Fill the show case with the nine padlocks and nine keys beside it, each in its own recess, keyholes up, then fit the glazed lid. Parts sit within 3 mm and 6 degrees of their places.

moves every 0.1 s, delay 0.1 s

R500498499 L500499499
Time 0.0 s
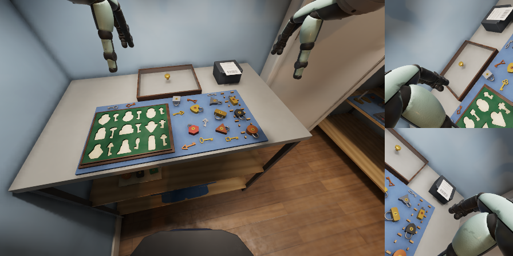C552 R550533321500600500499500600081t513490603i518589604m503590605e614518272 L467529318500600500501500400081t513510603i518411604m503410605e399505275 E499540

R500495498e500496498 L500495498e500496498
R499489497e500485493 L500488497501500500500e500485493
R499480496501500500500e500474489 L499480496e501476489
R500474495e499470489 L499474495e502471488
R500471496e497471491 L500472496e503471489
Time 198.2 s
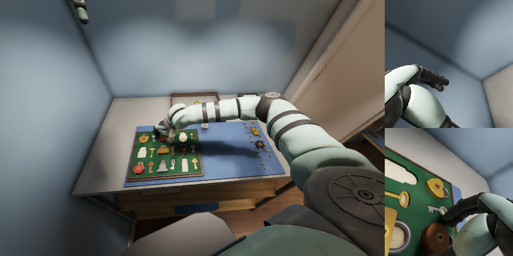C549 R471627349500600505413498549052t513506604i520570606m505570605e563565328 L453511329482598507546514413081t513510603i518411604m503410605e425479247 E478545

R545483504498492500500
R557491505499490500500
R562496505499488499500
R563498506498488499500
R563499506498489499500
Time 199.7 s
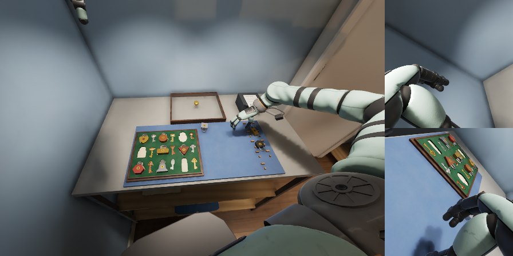C549 R565621358499600500400499491049t513508604i520570606m505570605e613547302 L452511329482598507546515413081t513510603i518411604m503410605e424479247 E478545

R543501504500492499500e500514500
R530504502500494499500e499517501
R518506500e498513503
R508503499500499499500e498507503
R503500498e499505502
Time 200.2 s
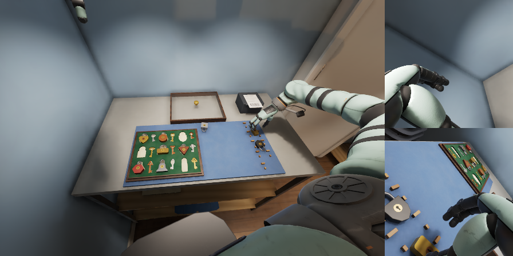C549 R585622360499600500402499478049t513508604i520570606m505570605e613552301 L452510329482598507546515413081t513510603i518411604m503410605e424479247 E478545

hold
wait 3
R499498499
hold
hold
R499488498
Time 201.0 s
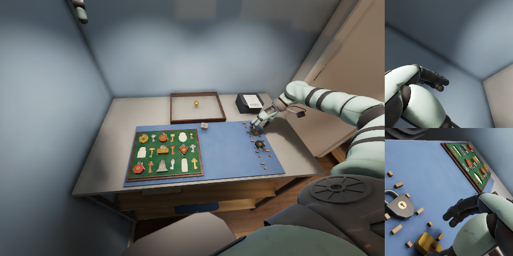C549 R586623360500600500403500477049t513508604i520570606m505570605e613553301 L452511329482598507546514413081t513510603i518411604m503410605e424479247 E478545

R499478498
R499475498e503495497
R499477499e502498498
R500486499e501500498
hold
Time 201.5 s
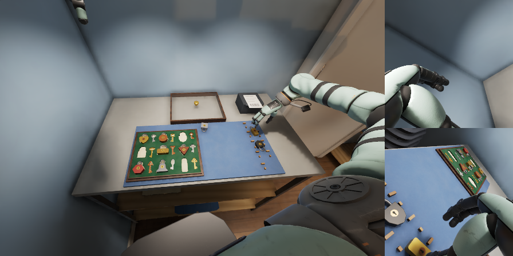C549 R586614360500600500403500478049t513508604i520570606m505570605e614549299 L452511329482598507546515413081t513510603i518411604m503410605e424479247 E478545

R499498498
hold
hold
R499499499500499500500
R494502498501494500500
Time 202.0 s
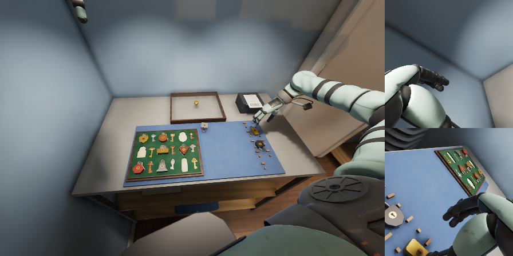C549 R586613360500600500403500477049t513508604i520570606m505570605e615549299 L452510329482598507546515413081t513510603i518411604m503410605e424479247 E478545

R482511496503481500500
R465521496505462499500e479519522
R447526497508442499500e464523535
R433522500510424500500e449522542
R426513505510411501500e435516545
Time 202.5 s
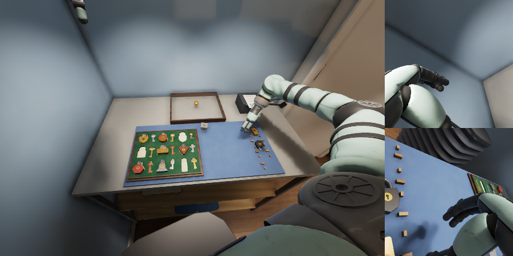C549 R571622360498600508430504429049t513508604i520570606m505570605e605557309 L452511329482598507546515413081t513510603i518411604m503410605e424479247 E478545

R424499510508403500500e425507542
R427485515505404496500e421496534
R434473518503414490500e425488524
R444468516501430487500e436486514
R460473511500452488500e454488507
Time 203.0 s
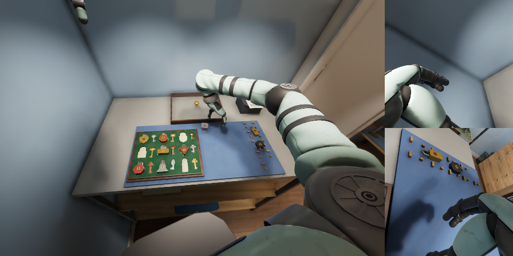C549 R530619367491600501588509452049t513508604i520570606m505570606e568559328 L452511329482598507546514413081t513510603i518411604m503410605e425479247 E478545

R479484505501475492500
R493494501501491497500
hold
hold
hold
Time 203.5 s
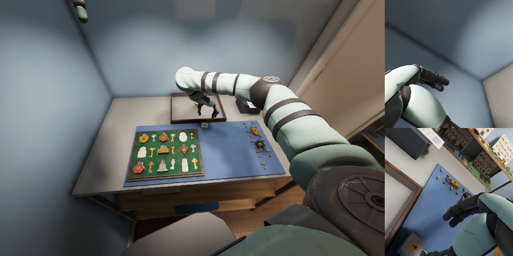C549 R522613370500600500599500485049t513508604i520570606m505570606e556555330 L453510329482598507546515413081t513510603i518411604m503410605e425479247 E478545

R500498498
hold
R500498498
hold
hold
R500503498t500501500
